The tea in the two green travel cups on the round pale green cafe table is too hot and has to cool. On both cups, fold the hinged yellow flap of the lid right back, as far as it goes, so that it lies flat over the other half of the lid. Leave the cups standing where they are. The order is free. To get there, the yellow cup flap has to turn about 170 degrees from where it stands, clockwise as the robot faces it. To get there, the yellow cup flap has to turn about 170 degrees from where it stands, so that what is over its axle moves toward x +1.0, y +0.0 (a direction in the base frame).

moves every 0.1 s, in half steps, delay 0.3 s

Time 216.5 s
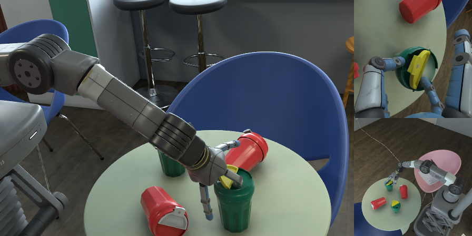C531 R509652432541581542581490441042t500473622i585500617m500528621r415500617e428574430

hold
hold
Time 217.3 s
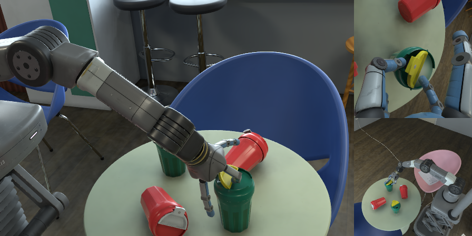C531 R509649432544581538580484442034t500475622i583500618m500523621r417500618e428571431

R530472487486500486500
R532482487486500486500i504500497r496500497
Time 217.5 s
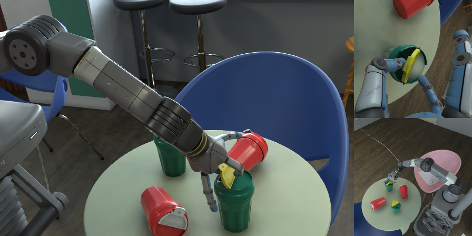C531 R511646432547581535579479442033t500475622i584500617m500522621r416500617e427566432

R528494487486502486500
R525504490486502486500
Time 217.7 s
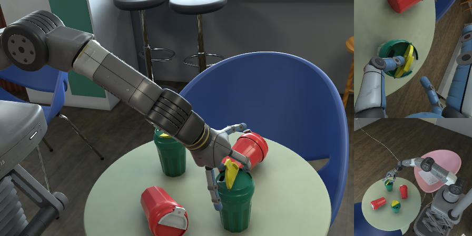C531 R515641430553580529577470443044t500471623i593500611m500528623r407500611e427564433

R515512495485502484500
R506516499488502486500
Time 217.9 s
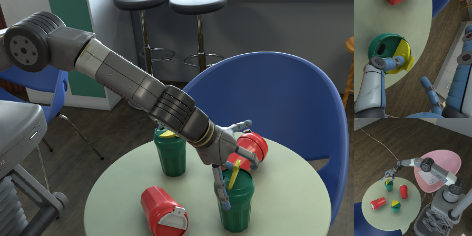C531 R519640428557579524575463445045t500471623i596500609m500529623r404500609e427565433

R498516500492502491500
R494516499
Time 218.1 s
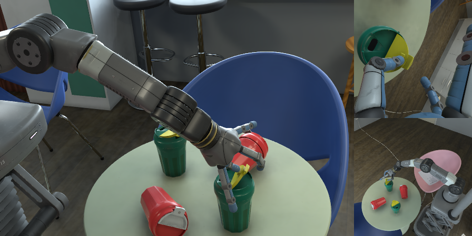C531 R521641428560578521573458446045t500471623i596500608m500529623r404500608e428566434

R492514499
R492508501
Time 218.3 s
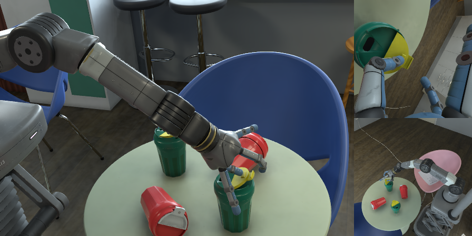C531 R522643427564575516570451448045t500471623i596500608m500529623r404500608e428566435

R492506501t500498501
Rt500496502
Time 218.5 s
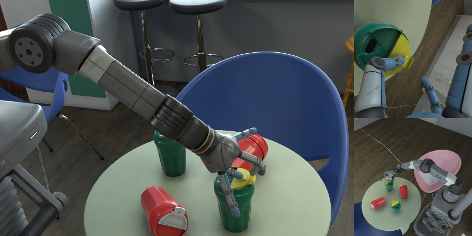C531 R521645428565574516570450448043t500472622i596500608m500529623r404500608e428566435

Rt500495502
Rt500494502
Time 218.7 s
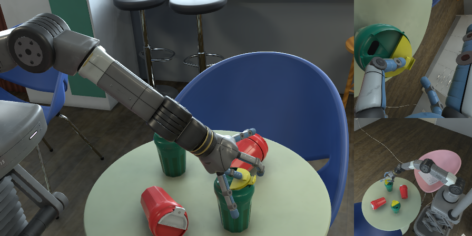C531 R521646428565574516569450448041t500474622i596500608m500529623r404500608e428566435

R498500498t500486502m500506500
R498486498t500471501m500518500
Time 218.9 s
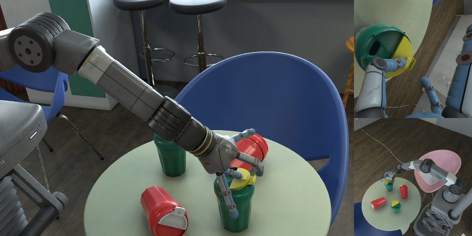C531 R521646428565574516569450448040t500475622i596500608m500529623r404500608e428566435

R496468499t500454498m500529500
R484446501t500445490m500537500
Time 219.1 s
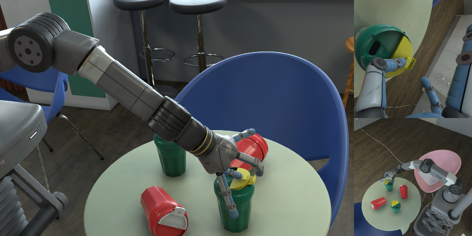C531 R521646428565574516569450448041t500475622i596500608m500529623r404500608e428566435

R472426503t500469496m500530500
R455420507t500494501
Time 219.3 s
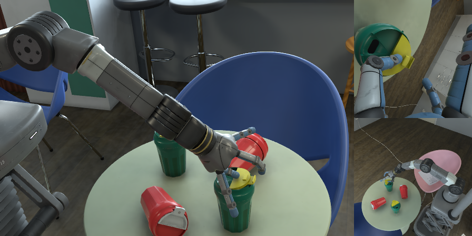C531 R521644428565574516570450448065t500459624i596500608m500538623r404500608e428565435

R441424510
R435436509
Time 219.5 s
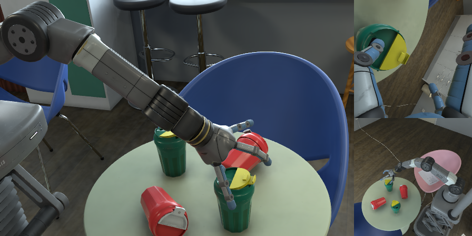C531 R519638428565574515570450448122t500424619i596500608m500560624r404500608e427561436

R437450508t500503502
R451464508
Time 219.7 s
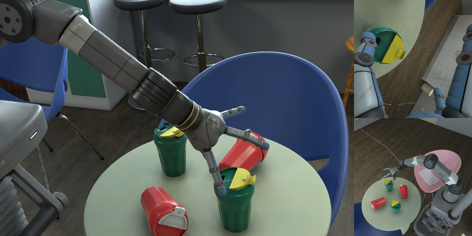C531 R514629429565574515569450448126t500422620i596500608m500572623r404500608e423552436

R464476506
R480488501
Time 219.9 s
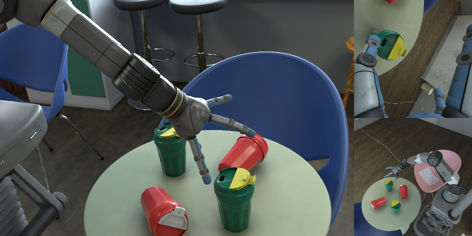C531 R507623430565574515569450448126t500426622i596500608m500573623r404500608e417543437

hold
hold
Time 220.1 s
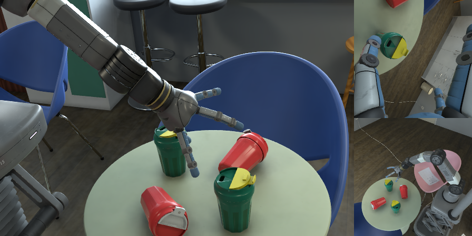C531 R503620431565574515569450448126t500427623i596500608m500573623r404500608e413538438

hold
hold
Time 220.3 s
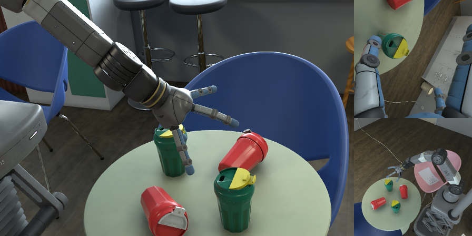C531 R501619431565574515569450448126t500427623i596500608m500573623r404500608e411536439

hold
hold
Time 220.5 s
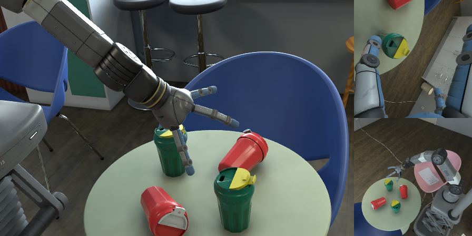C531 R501619431565574516570450448126t500427623i596500608m500573623r404500608e411536439

hold
hold
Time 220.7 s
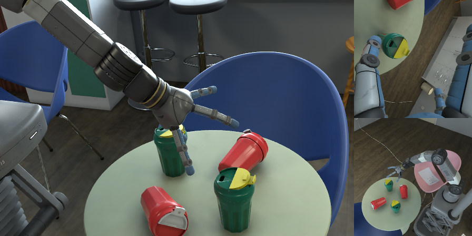C531 R501619431565574516570450448126t500427623i596500608m500573623r404500608e411536439

hold
hold
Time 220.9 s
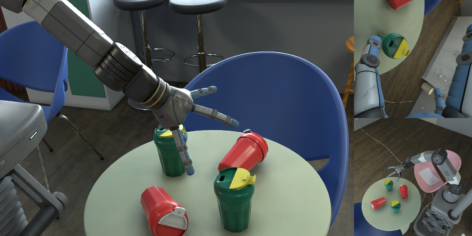C531 R501619431565574516570450448126t500427623i596500608m500573623r404500608e411536439

hold
hold
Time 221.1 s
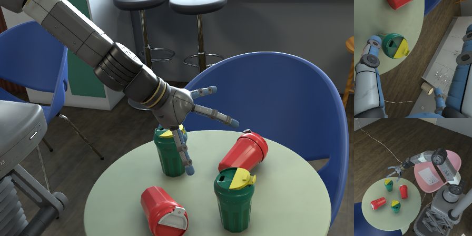C531 R501619431565574516570450448126t500427623i596500608m500573623r404500608e411536439

done
